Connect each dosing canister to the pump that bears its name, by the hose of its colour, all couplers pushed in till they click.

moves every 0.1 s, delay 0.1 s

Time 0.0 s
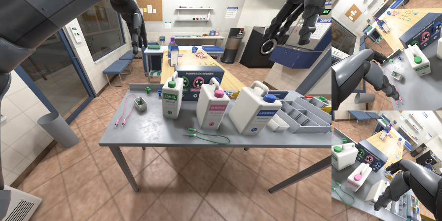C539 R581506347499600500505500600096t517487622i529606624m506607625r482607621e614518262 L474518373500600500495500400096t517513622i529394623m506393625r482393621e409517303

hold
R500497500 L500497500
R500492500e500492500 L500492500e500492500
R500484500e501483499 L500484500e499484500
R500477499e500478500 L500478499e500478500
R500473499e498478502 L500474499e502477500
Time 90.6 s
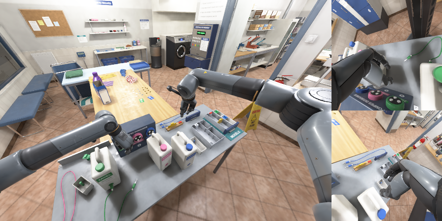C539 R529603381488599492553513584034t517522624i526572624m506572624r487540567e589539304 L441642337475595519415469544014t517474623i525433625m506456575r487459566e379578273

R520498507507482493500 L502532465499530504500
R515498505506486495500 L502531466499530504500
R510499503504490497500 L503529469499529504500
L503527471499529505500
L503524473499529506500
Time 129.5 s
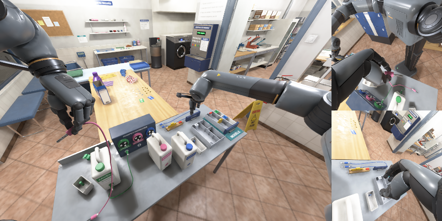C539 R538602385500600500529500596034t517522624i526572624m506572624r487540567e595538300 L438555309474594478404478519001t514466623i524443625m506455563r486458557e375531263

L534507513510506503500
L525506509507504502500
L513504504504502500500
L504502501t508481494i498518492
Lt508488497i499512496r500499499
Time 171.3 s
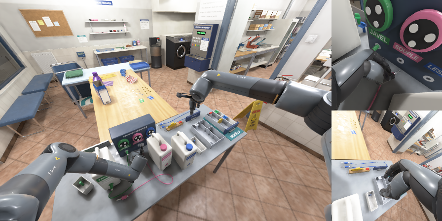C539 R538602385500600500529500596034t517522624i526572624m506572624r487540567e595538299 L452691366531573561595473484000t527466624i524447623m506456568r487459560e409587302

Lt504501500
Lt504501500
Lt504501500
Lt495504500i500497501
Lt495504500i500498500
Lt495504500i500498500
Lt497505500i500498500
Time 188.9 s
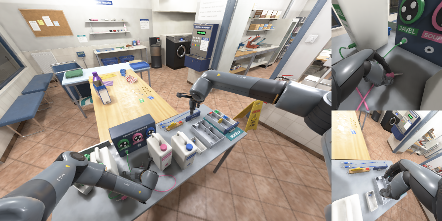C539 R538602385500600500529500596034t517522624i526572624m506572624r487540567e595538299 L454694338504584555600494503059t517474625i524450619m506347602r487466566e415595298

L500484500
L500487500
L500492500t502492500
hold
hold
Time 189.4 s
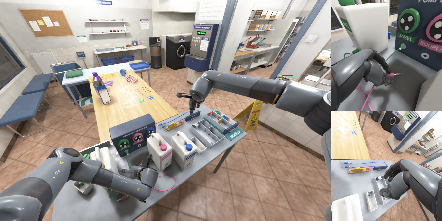C539 R538602385500600500529500596034t517522624i526572624m506572624r487540567e595538299 L454687339504584555600494503059t517474626i524451619m506347602r487466566e412592300

hold
hold
L500507500i499507497
L500514500500500499500i499511495
L500518500i499514494
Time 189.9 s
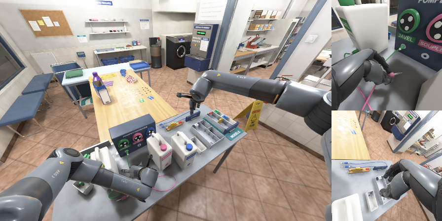C539 R538602385500600500529500596034t517522624i526572624m506572624r487540567e595538300 L454688339504584555600494503059t517474626i524451619m506347602r487466566e412592300

L500518500500500498500i499515492
L500515500i499516489
L500511499i499516489
L500505499
hold
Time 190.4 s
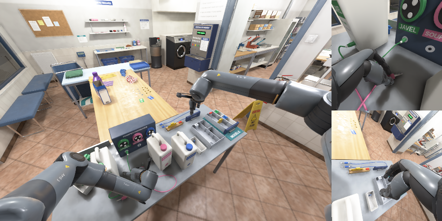C539 R538602385500600500529500596034t517522624i526572624m506572624r487540567e595538299 L454696339505584555600492503061t516479627i523456617m506347602r487466566e415596298

Li500497500
Li500496501
Lt500503499i501490506r500497494
Lt499505497i502481507
Lt498510495i502480506r500497495
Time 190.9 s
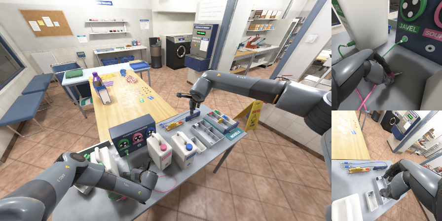C539 R538602385500600500529500596034t517522624i526572624m506572624r487540567e595538300 L454696339506584555600491503060t518475626i524451620m506347602r487465564e415596298

Lt499503495i501484503
L500500500t500500499i501491501
Lt500498501i500497499
Lt500498502i500500499
Li500502499
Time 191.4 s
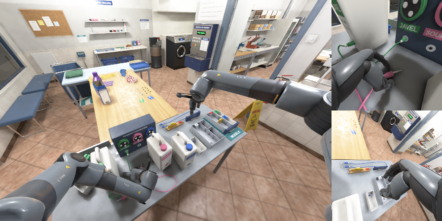C539 R538602385500600500529500596034t517522624i526572624m506572624r487540567e595538299 L454697339505584555600492503076t516481623i526429625m506347602r487463559e415597298

Li500501500
hold
hold
hold
L503500499500493500500
L506500497500487500500
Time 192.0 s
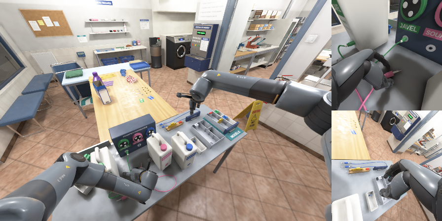C539 R538602385500600500529500596034t517522624i526572624m506572624r487540567e595538299 L454697339503584555599491507075t516480624i526431625m506347602r487463559e416597298

L505500497500491500500
hold
hold
hold
hold
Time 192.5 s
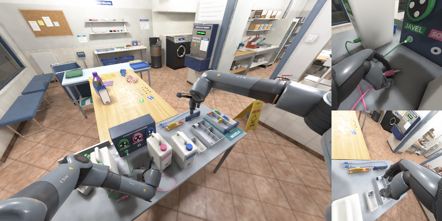C539 R538602385500600500529500596034t517522624i526572624m506572624r487540567e595538299 L455697338499584555598491515075t516480624i526431625m506347602r487463559e418599297

hold
Lt501492501i499504500
Lt502490500
Lt502489500i500504500
Lt502487499i500504500
Lt502488498i500504500
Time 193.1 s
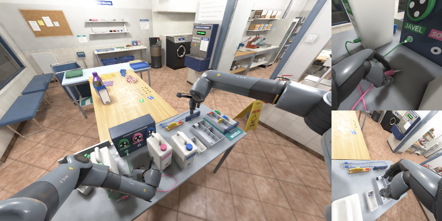C539 R538602385500600500529500596034t517522624i526572624m506572624r487540567e595538299 L455697338499584555599491515062t518470624i525435625m506347602r487463559e418599297

L500500500t502487498i499504500
Lt503484495
Lt503485495i500504500
Li499504500
hold
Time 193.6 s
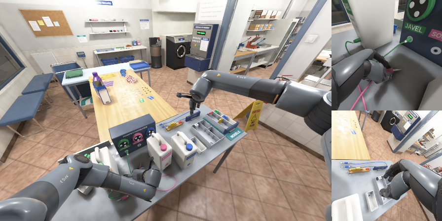C539 R538602385500600500529500596034t517522624i526572624m506572624r487540567e595538299 L455697338499584555599491515052t520458622i525431627m506347602r487463559e418599298

Lt501491497i499508499
Lt501493497
L500500500
L500497501
L499493502
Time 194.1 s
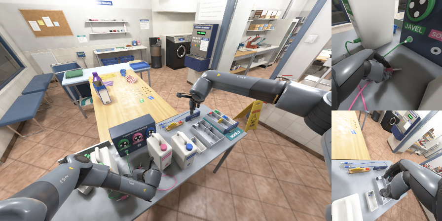C539 R538602385500600500529500596034t517522624i526572624m506572624r487540567e595538300 L456697338499584555599492515051t520456622i526430628m506347602r487463559e418599298

L499489502
L499486503
L499482504
L499479504
L499479504
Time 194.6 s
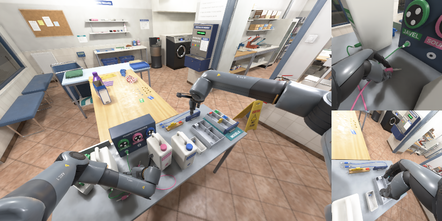C539 R538602385500600500529500596034t517522624i526572624m506572624r487540567e595538299 L455690339499584555599491515051t520456622i526430628m506347602r487463559e415595299

L500482504
L500489503
L499495501
hold
hold
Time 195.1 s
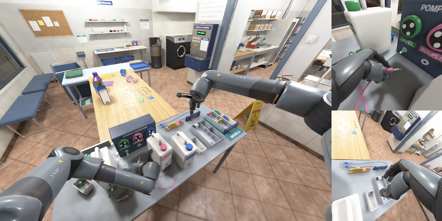C539 R538602385500600500529500596034t517522624i526572624m506572624r487540567e595538299 L455682341499584555599491515051t520456622i526430628m506347602r487463559e412591300

hold
Lm500507507
hold
Lm500507507
Lm500508507
Lm500508507
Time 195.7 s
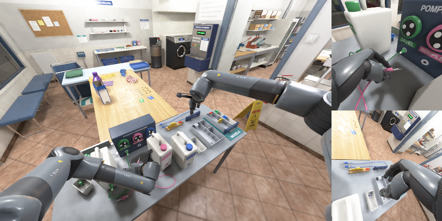C539 R538602385500600500529500596034t517522624i526572624m506572624r487540567e595538299 L455682341499584555599491515047t520456622i526430628m506356610r487463559e412591300

Lm500508506
Lm500509506
Lm500509506
Lm500509505
Lm500509505
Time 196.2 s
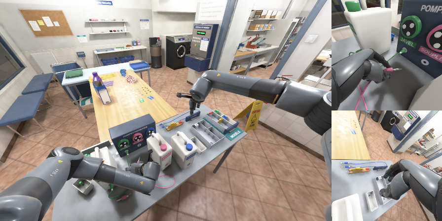C539 R538602385500600500529500596034t517522624i526572624m506572624r487540567e595538299 L455682341499584555599491515040t520456621i526430628m506369620r487463559e412591300

hold
hold
Lm500503501
Lm500510504
hold
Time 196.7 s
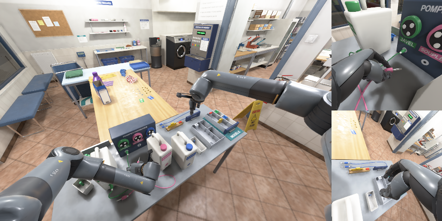C539 R538602385500600500529500596034t517522624i526572624m506572624r487540567e595538299 L455682341499584555599491515036t520456621i526430628m506378624r487463559e412591300

Lm500510503
Lm500510503
Lm500510502
Lm500510502
Lm500510502
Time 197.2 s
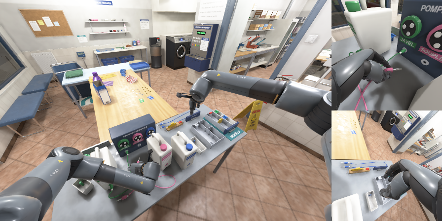C539 R538602385500600500529500596034t517522624i526572624m506572624r487540567e595538299 L455682341499584555599491515027t520456621i526430628m506395629r487463559e412591300

Lm500510501
hold
hold
L500499504499497495500
L500498508499494490500
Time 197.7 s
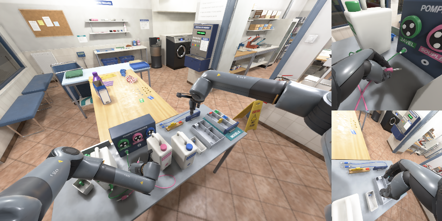C539 R538602385500600500529500596034t517522624i526572624m506572624r487540567e595538299 L455682341499584555598491515022t520456621i526430628m506406630r487463559e412591300

L500498511499492487500
L498498514499490485500
L495499516500488482500
L492502518501488481500
L490504519503488480500
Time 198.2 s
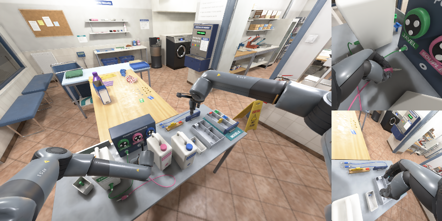C539 R538602385500600500529500596034t517522624i526572624m506572624r487540567e595538299 L454682350515582555585461535022t520456621i526430628m506406630r487463559e404587297

L489505519504487481500
L493505517505487481500
L500503515506488481500
L506501513507489482500
L509499512507489483500
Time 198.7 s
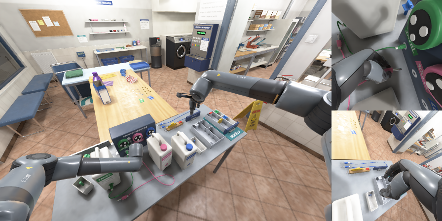C539 R538602385500600500529500596034t517522624i526572624m506572624r487540567e595538299 L452684359527570566558433547022t520456621i526430628m506406630r487463559e398587293

L510499511506491484500
L509500511506492487500
L505503511505494491500
L503504510503497494500
L501503506
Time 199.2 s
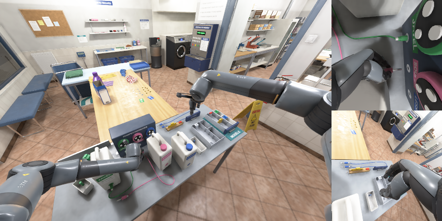C539 R538602385500600500529500596034t517522624i526572624m506572624r487540567e595538299 L456684366531555578532417546021t520456621i526430628m506406630r487463559e398592289

L500501502500499499500
L500500500
hold
hold
hold
L498500503
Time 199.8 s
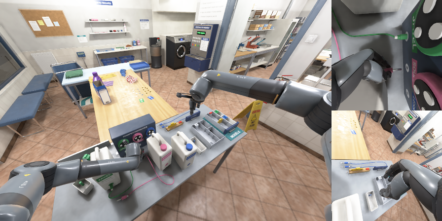C539 R538602385500600500529500596034t517522624i526572624m506572624r487540567e595538300 L457684367531554578531417546021t520456621i526430628m506406630r487463559e398592289

L495501506500499499500
L495501506499499499500
L496500505
hold
L499500501
